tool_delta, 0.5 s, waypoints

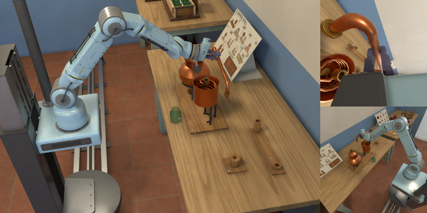R 211 837 1400, 95 30 -2, 29 -94 -17, 14. Base. Camera 1176, -3 62 78, 100 6 0

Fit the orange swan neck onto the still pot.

R607494431500500500494 B500500500
